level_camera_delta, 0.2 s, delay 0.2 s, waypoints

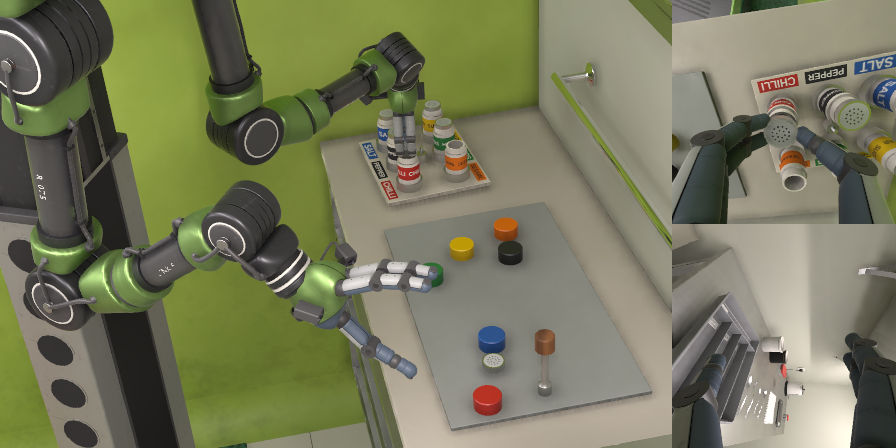R 4 841 1000, 91 20 -36, 19 -98 -8, 126, tips 0 -75 146, 12 74 147, -12 74 147. L 24 1136 1903, 0 100 0, 6 0 100, 27, tips 0 20 143, 12 -23 146, -12 -23 146. Base. Camera 1246, -6 57 82, 99 10 0

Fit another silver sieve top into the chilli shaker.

R500500500501501501500i500500500m500500500 L500511501500500500485t500472487i500528488m500528489 B500500500
